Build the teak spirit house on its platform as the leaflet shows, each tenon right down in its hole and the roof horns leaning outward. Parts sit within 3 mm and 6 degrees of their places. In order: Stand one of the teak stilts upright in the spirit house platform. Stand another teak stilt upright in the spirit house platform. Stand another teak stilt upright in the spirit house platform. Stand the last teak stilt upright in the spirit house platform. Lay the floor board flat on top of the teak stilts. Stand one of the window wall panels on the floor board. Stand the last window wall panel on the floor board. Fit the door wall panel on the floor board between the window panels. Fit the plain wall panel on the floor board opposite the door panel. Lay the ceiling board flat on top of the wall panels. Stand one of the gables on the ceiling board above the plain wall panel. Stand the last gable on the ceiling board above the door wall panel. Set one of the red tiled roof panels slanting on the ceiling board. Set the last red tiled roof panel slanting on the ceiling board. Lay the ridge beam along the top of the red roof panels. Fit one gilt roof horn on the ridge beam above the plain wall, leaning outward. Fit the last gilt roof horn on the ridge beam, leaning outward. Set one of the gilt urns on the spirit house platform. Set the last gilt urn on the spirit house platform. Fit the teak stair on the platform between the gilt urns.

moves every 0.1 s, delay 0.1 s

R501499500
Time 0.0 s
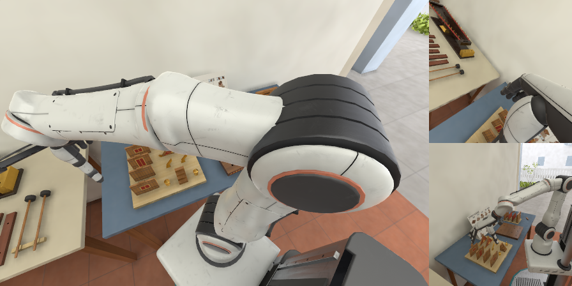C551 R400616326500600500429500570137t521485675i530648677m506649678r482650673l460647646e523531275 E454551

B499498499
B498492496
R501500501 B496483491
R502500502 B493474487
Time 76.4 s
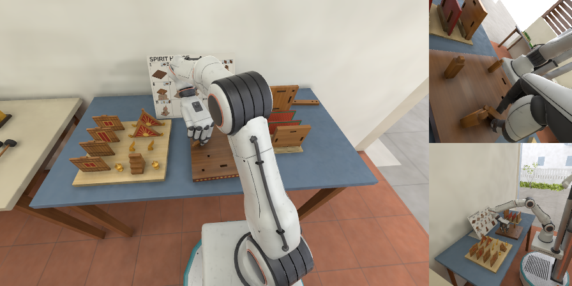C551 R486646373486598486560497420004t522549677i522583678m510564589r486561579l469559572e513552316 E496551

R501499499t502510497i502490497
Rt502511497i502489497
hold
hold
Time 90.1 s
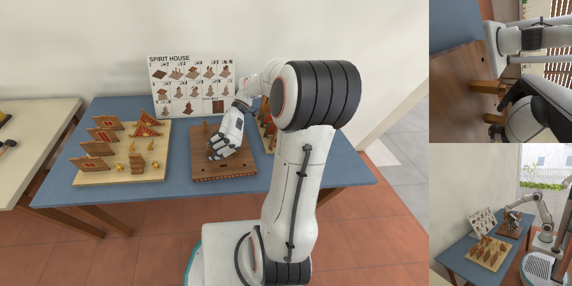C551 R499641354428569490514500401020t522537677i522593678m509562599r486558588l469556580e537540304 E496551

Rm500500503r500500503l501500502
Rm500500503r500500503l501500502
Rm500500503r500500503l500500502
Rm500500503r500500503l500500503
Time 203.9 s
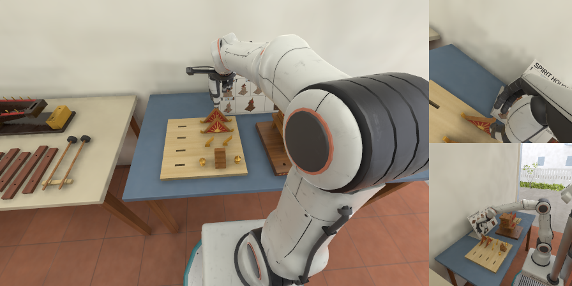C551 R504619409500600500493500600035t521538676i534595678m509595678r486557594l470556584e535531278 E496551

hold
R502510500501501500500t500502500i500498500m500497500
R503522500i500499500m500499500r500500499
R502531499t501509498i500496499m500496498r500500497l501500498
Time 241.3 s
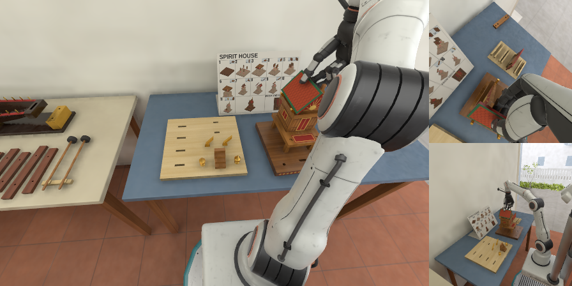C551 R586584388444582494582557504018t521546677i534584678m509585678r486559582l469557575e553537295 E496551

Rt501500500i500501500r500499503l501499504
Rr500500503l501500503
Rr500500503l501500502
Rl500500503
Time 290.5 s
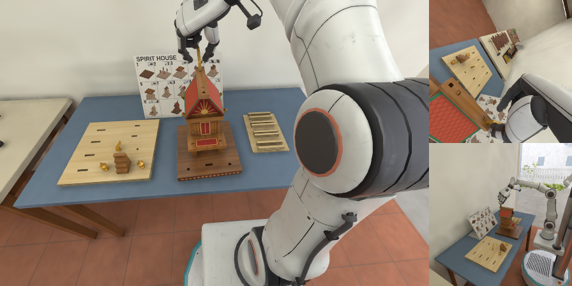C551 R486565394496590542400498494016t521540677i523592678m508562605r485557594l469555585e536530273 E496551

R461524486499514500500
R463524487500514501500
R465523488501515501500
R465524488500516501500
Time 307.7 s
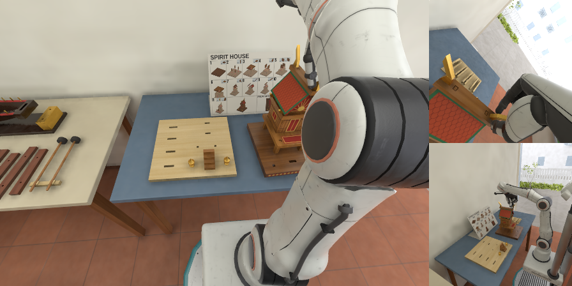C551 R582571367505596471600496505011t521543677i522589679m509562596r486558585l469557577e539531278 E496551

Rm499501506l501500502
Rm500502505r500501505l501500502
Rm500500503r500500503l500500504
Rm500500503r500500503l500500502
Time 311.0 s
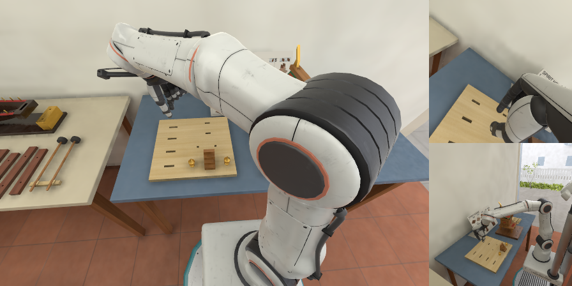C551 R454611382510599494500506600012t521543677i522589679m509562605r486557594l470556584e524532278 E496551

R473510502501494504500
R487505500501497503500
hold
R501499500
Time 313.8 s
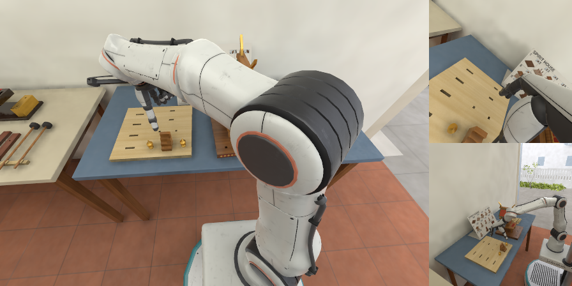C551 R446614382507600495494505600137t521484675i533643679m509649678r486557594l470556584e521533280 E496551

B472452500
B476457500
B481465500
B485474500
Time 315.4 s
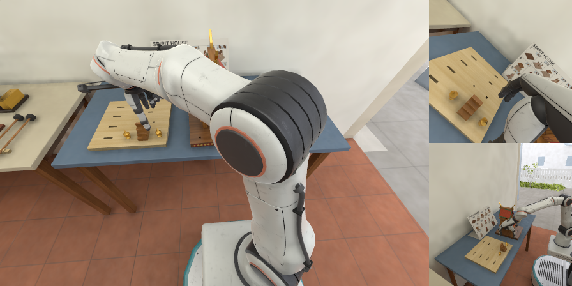C551 R431619384506600497478504597108t521503676i533633678m509631678r486557594l470556584e514536285 E496551

R468510502501487503500t500514500i500489500m500488500
R469510503501487504500t500513500i500489500m500488500
R470509503501488504500t500511500i500489500m500488500
R470510502501489504500t500510500i500489500m500488500
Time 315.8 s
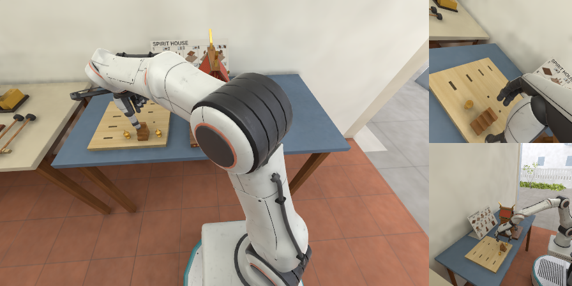C551 R417624386504600499460503591077t521519676i534618678m509615678r486557594l470556584e508540290 E496551

R469510502501489504500t500509500i500488500m500488500
R471511502501490503500t500508500i500489500m500495500
R479514501501493503500t500502500i500494500m500496500
R488516501501496503500t500502500i500497500
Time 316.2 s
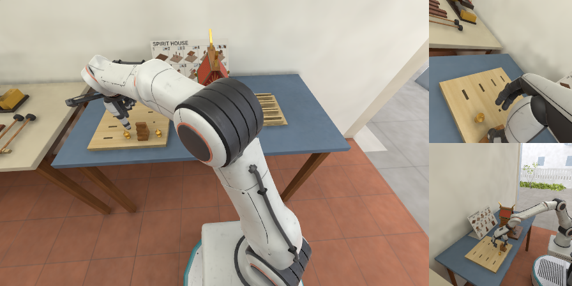C551 R405629387502600500447501585055t521528676i534604678m509605678r486557594l470556584e502544294 E496551

R496510500500498502500t501500500i500498500
R500502500500499501500t501507499i499495499m500496499r500500497l500500498
Rt500501500i500499500m500499500r499500500l500500501
Ri500501500r500500501l500500501
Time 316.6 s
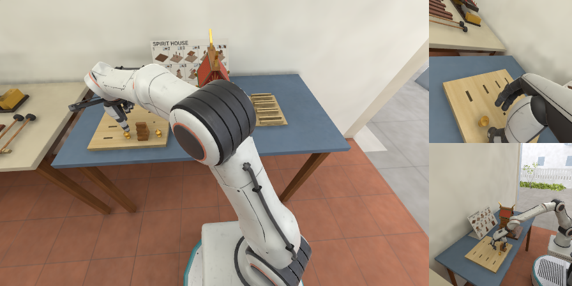C551 R403632387500600500445500584048t522532676i533601678m509602677r486557592l470556584e501545295 E496551

R501499499
Rm500501500
R499503497t500501500i500499500m500499500
R497510493501500501500t500507499i500496499m500497499r500500498l500500498
R496518491t500502500i500499500m500499500r500500499l501500500
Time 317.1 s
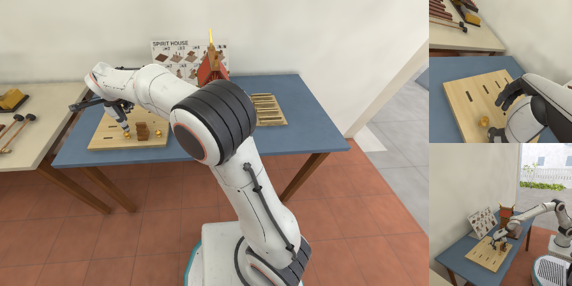C551 R402634386500600500445500584048t522532676i534601678m509601677r486557594l470556584e501545295 E496551

R497524493t500507499i500497499m500497499r500500498l501500498
R499525497500499500500t500498501i500500501m500500501r500500501l500500501
R500521499t500503500i500499500m500499500r500500499l500500499
R501511499t500497501i500501501m500501501r500500501l500500501
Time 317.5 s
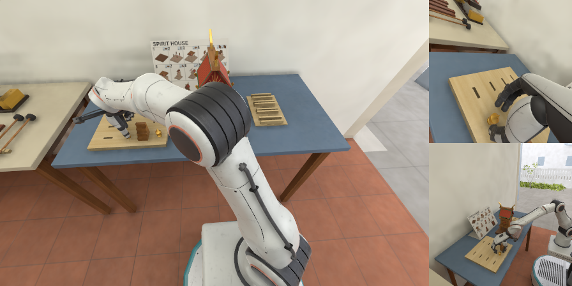C551 R401644384500600500445499583044t522535676i534600678m509600677r486557593l470556584e499546296 E496551

R501504499t500498500
Ri500501500
hold
hold
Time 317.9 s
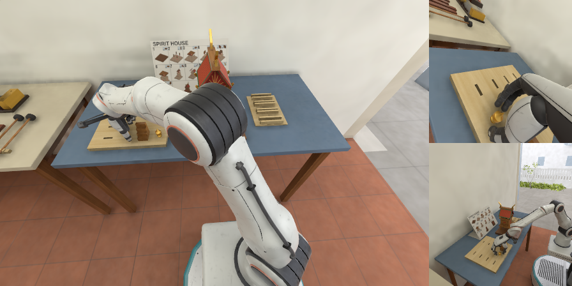C551 R401646384499600501444499583047t521532676i534601678m509601678r486557594l470556584e499547296 E496551

hold
hold
R501498499
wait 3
Rt500505500i500495500m500495500
hold
Ri500495500m500495500
Rt500504500i500495500m500495500
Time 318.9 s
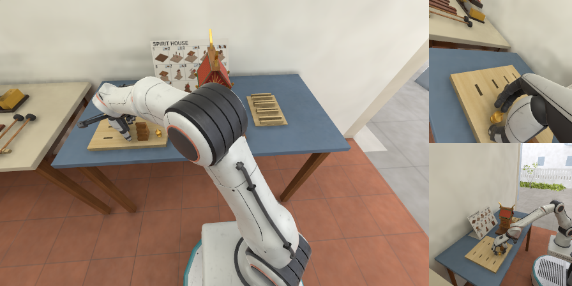C551 R401646384499600501444499583038t522537676i534596678m509596678r486557594l470556584e499546296 E496551

Ri500495500m500495500
Rt500503500i500495500m500495500
Rt500504500i500495500m500495500
Ri500495500m500495500
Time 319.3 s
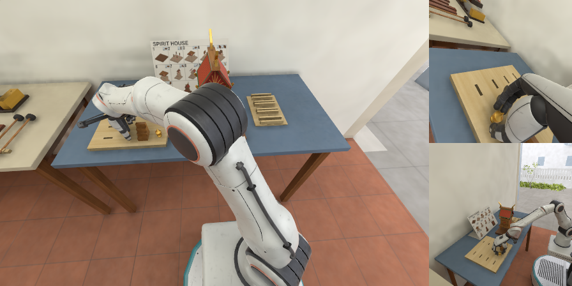C551 R401646384499600501444499583029t522540677i534590678m509590678r486557594l470556584e499546296 E496551

Rt500504500i500495500m500495500
Rt499504500i500495500m500495500
Rt499504500i500495500m500495500
Rt500501500i500499500m500499500
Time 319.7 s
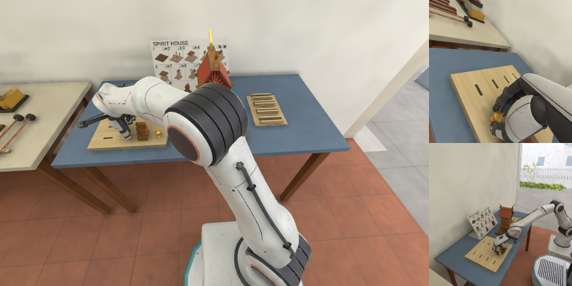C551 R401646384499600501444499583019t521544677i534584679m509584679r486557594l470556584e499546296 E496551

Rt501506498i499497499m500497498r500500498l500500499
Rt501512496i499495498m500495497r500500496l501500496
Rt501515495i499493497m500493496r500500496l501501496
Rt501514496r500500496l501501496
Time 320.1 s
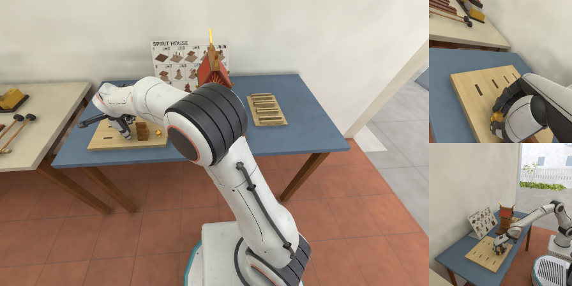C551 R401646384499600501444499583017t522545676i534584678m509584678r486557591l470556582e499546296 E496551

Rt501515496i498493497m499493497r500500496l501501496
Ri498493498r500500496
Rr500501496l500501497
Rr500501496l500501497
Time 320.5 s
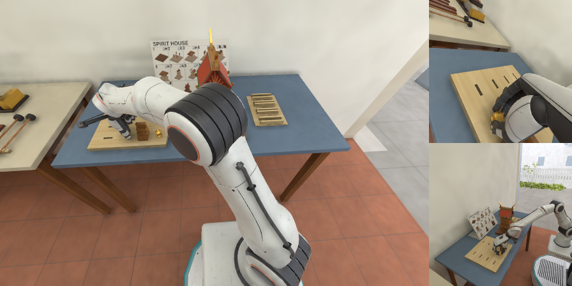C551 R401646384499600501444499583017t522546676i534584678m508584677r486557586l470557577e499546296 E496551

hold
R501494499i499492497r499501497l500501497
R501487499
R501481499t501514497r499502498l500501498
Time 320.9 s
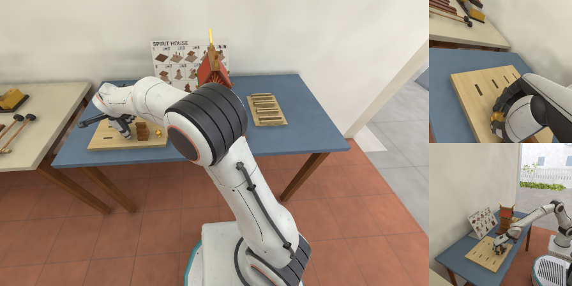C551 R401645384499600501444499583016t521546676i534584678m508583677r486558582l469558574e499546296 E496551

R501478499
R501482499
R501490499t502514496i498492498r500502499
hold
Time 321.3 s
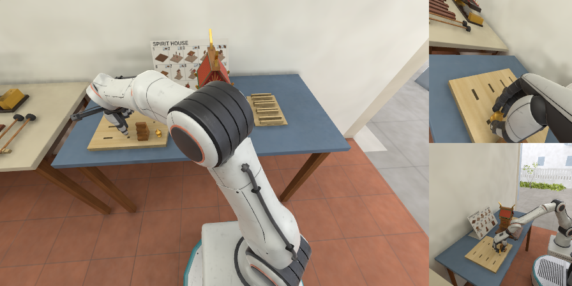C551 R401637384499600501445499583016t521546677i534584678m508583677r486560580l469559572e501545295 E496551

R501499500
hold
hold
R505486498500503500500
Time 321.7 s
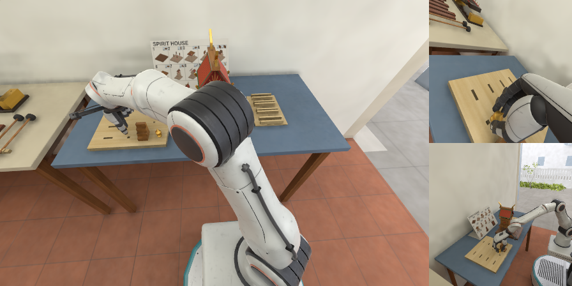C551 R401637384499600501444499583016t522546677i534584678m508583677r486561580l469559572e501545295 E496551

R511474497500506500500
R524466493501509501500
R538470490500512500500
R551476487500515499500
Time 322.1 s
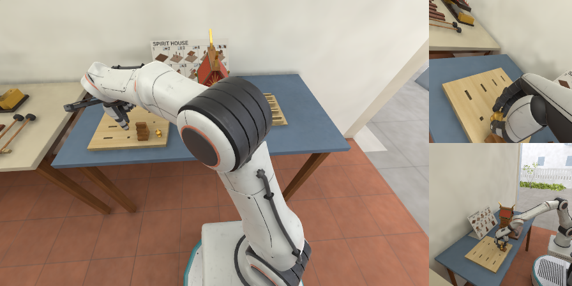C551 R413624381498600501459498591016t522546676i534584678m508583677r486561580l469559572e508539288 E496551

R558486485499517499500
R561494485499519499500
R564498485499521499500
R566501487499522498500
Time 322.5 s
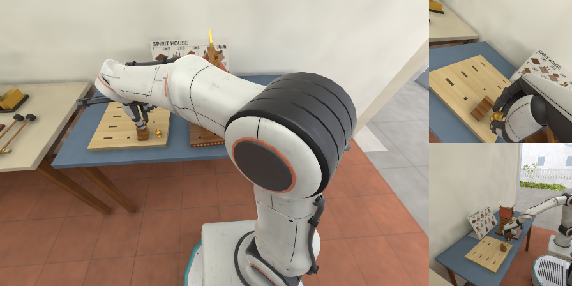C551 R436621376497600501483498598016t522546676i534584678m508583677r486561580l469559572e524532276 E496551

R567502490499523498500
R566502494499523498500
R567501497498523498500
R567502501498524498500
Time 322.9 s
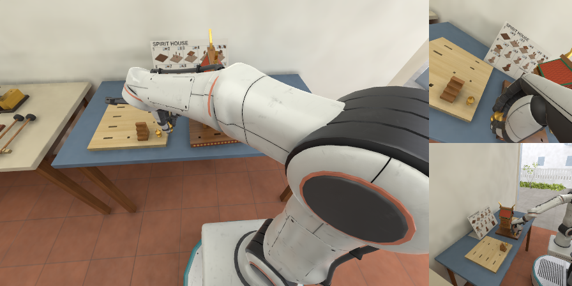C551 R464622372497600501516500599016t522546676i534584678m508583677r486561580l469559572e535530267 E496551

R566502505499524498500
R564502510499523498500
R565502513499522498500
R563502515499521498500
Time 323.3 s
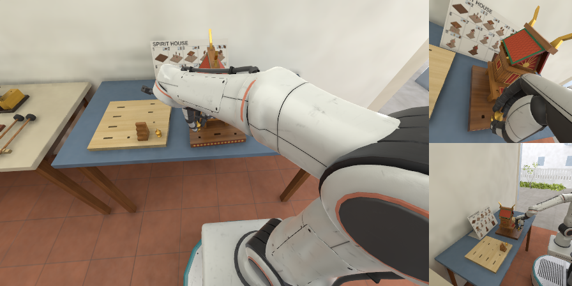C551 R492623376496600501549501587016t522546676i534584678m508583677r486561580l469559572e539530262 E496551

R562503517499521498500t501514496m501494498
R558504518499519498500
R556507517499517498500
R549515514500514498500
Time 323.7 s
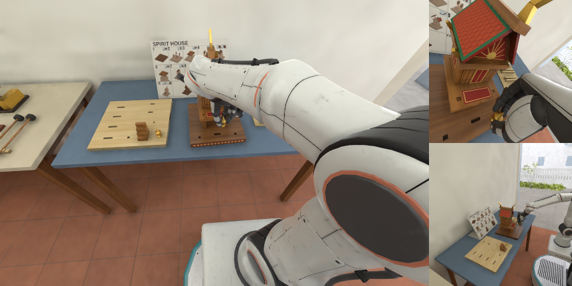C551 R520625384496600500573503568017t522546676i534584678m509584678r486561580l469559572e537530265 E496551

R541523512500512498500
R523527506500509498500
R508526502501505498500
R501516500501502498500
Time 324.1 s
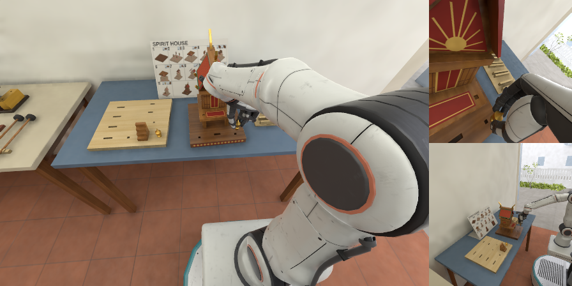C551 R528635386497600500580503560017t522546676i534584678m509584678r486561580l469559572e535530271 E496551

R500506499
R500500499
hold
hold
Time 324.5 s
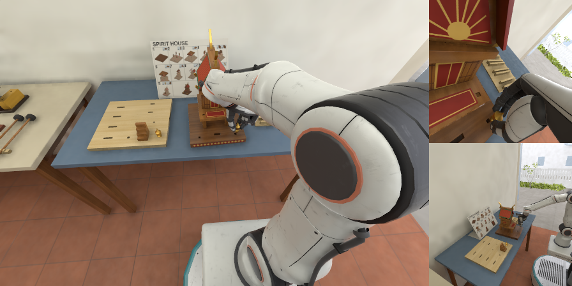C551 R528637386498600500580501560017t522546676i534584678m509584678r486561580l469559572e535530272 E496551

hold
R501500500
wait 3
R500501500
R499503500
R498504501
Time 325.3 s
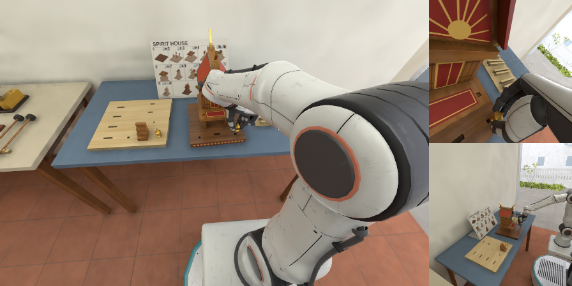C551 R528638387498600500580501560017t522546676i534584678m509584678r486561580l469559572e535530273 E496551

R498504501500499500500
R499504501
R500505500
R500504499
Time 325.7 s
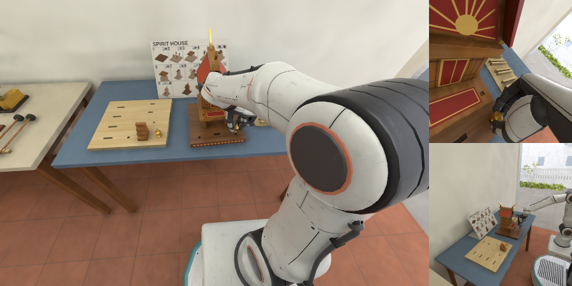C551 R527640387498600500580501560017t522546676i534584678m509584678r486561580l469559572e534531275 E496551

R500502499
R500501500
R501501500
R501502499
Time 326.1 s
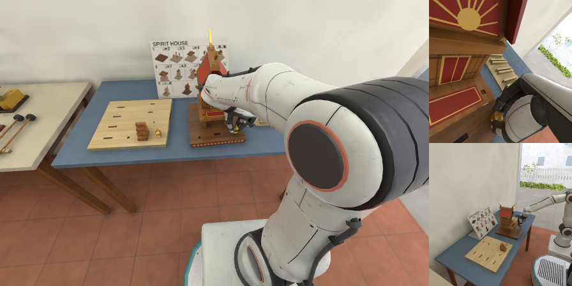C551 R527641387498600500580501560017t522546676i534584678m509584678r486561580l469559572e534531275 E496551

R500504499
R500505500
R500505499
R501505499
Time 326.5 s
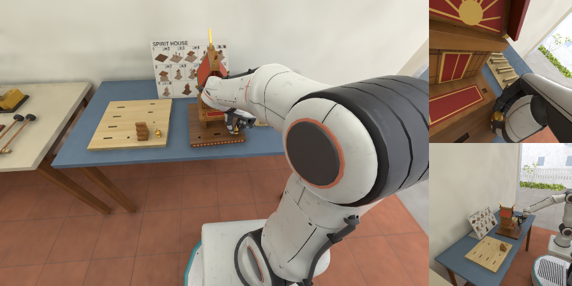C551 R527643387498600500580501560017t522546676i534584678m509584678r486561580l469559572e534531276 E496551

R500505499
R500499500
hold
hold
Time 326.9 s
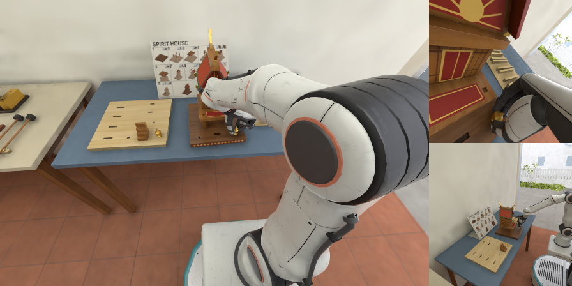C551 R527643387498600500580501560017t522546676i534584678m509584678r486561580l469559572e534531276 E496551

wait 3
Rt502514496m499494498
R500500499t501507498i499496499m500497499
Rt500499500i500501500m501500500
Rm501501500
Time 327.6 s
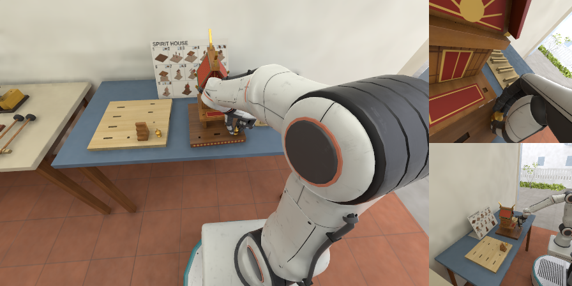C551 R527643387498600500580501560018t522545677i534584678m509584678r486561580l469559572e534531276 E496551

Rt500499500i500502500m500502500
Rt500498500i500502500m500502500
Rt500497500i500503500m500503500
Rt500492500i500510500m500511500r500498505l500499502
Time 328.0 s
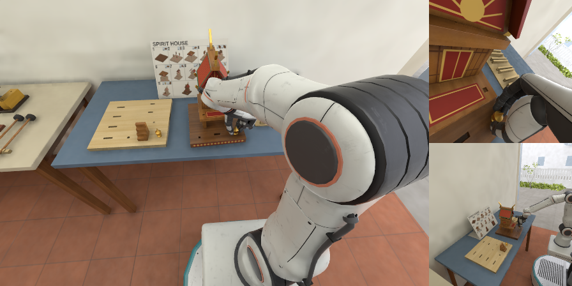C551 R527644387498600500580501560024t522542677i534587678m510587678r486561580l469559572e534531276 E496551

Rt500492500i500511500m499511500l501497508
Rt500495500r500496506l500498505
Ri500503500r500498507l500499503
Rr500499506l501498504
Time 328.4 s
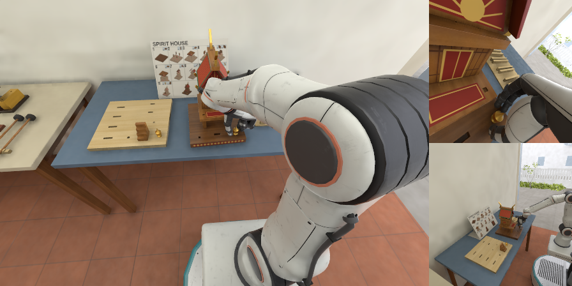C551 R527644387498600500580501560042t521535677i534598678m509598678r486557589l469556578e534531276 E496551

Rr500501505
Rr500500503l501499504
Rr500500502
Rl500501502
Rr500500501
